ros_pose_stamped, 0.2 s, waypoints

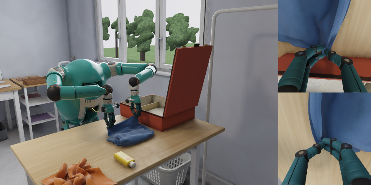R 460 -73 60, 4 0 -100, 100 2 4, 0, tips 0 -6 144, 12 2 144, -12 4 147. L 481 131 84, 5 1 -100, -100 -1 -5, 0, tips 0 6 145, 12 -9 146, -12 -6 147. Base. Camera 1625 -822 624, -73 63 -25, 65 76 -1
right_pose: {position: {x: 0.4604, y: -0.0728, z: 0.0597}, orientation: {x: 0.701, y: 0.712, z: 0.012, w: 0.014}}
right_gripper: {position: 0.0000}
right_thumb: {thumb_x: 0.0000, thumb_y: -0.0063, thumb_z: 0.1443}
right_index: {index_x: 0.0115, index_y: 0.0022, index_z: 0.1440}
right_middle: {middle_x: -0.0115, middle_y: 0.0044, middle_z: 0.1467}
left_pose: {position: {x: 0.4813, y: 0.1311, z: 0.0835}, orientation: {x: -0.709, y: 0.705, z: -0.014, w: 0.018}}
left_gripper: {position: 0.0000}
left_thumb: {thumb_x: 0.0000, thumb_y: 0.0059, thumb_z: 0.1454}
left_index: {index_x: 0.0115, index_y: -0.0091, index_z: 0.1463}
left_middle: {middle_x: -0.0115, middle_y: -0.0059, middle_z: 0.1471}
base: {forward: 0.0000, left: 0.0000, turn_left: 0.000}

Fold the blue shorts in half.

right_pose: {position: {x: 0.4764, y: -0.0718, z: 0.0686}, orientation: {x: 0.702, y: 0.712, z: 0.012, w: 0.015}}
right_thumb: {thumb_x: 0.0000, thumb_y: 0.0185, thumb_z: 0.1280}
right_index: {index_x: 0.0115, index_y: -0.0137, index_z: 0.1348}
right_middle: {middle_x: -0.0115, middle_y: -0.0183, middle_z: 0.1340}
left_pose: {position: {x: 0.4812, y: 0.1310, z: 0.0832}, orientation: {x: -0.709, y: 0.705, z: -0.013, w: 0.018}}
left_thumb: {thumb_x: 0.0000, thumb_y: -0.0218, thumb_z: 0.1276}
left_index: {index_x: 0.0115, index_y: 0.0132, index_z: 0.1349}
left_middle: {middle_x: -0.0115, middle_y: 0.0176, middle_z: 0.1337}
base: {forward: 0.0001, left: 0.0001, turn_left: 0.000}
